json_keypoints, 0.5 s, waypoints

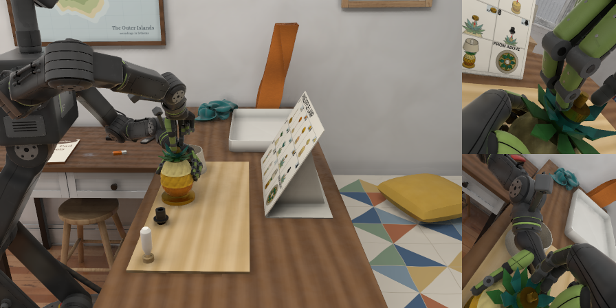R 428 -112 185, 0 1 -100, 18 98 1, 37, tips 17 22 124, 24 75 125, 6 72 125, -10 41 61, -22 41 55. L 427 -107 96, -23 -85 -47, -97 26 0, 92, tips 16 10 124, 22 -96 126, 5 -99 126, -12 -99 122, -28 -93 107. Base. Camera 458 -1341 650, 10 92 -38, 99 -11 -1
{"right": {"points": [427.6, -112.4, 304.9, 422.8, -139.6, 184.7, 433.1, -83.7, 185.1], "thumb": [17.3, 21.5, 123.6], "index": [23.9, 74.7, 125.0], "middle": [5.8, 72.1, 124.5], "ring": [-9.8, 40.8, 61.2], "little": [-22.1, 40.7, 54.5]}, "left": {"points": [454.1, -4.4, 151.8, 372.5, -92.4, 95.8, 480.9, -121.4, 95.8], "thumb": [15.8, 9.6, 123.8], "index": [21.8, -96.0, 125.5], "middle": [5.1, -99.1, 126.0], "ring": [-11.5, -98.5, 122.5], "little": [-27.8, -93.3, 107.5]}, "base": [0.0, 0.0, 0.000]}

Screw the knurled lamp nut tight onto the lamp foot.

{"right": {"points": [427.9, -112.6, 306.5, 443.4, -135.7, 186.4, 412.6, -88.3, 186.7], "thumb": [14.7, 20.8, 124.2], "index": [23.8, 72.6, 126.0], "middle": [6.0, 72.5, 125.6], "ring": [-9.8, 40.9, 65.4], "little": [-21.0, 38.7, 59.2]}, "left": {"points": [454.7, -3.2, 150.2, 380.3, -93.2, 94.2, 474.6, -118.2, 94.0], "thumb": [13.6, -18.8, 127.6], "index": [20.0, -73.9, 126.4], "middle": [5.2, -88.3, 126.1], "ring": [-10.8, -93.3, 123.2], "little": [-27.8, -93.2, 107.5]}, "base": [0.1, 0.0, 0.000]}
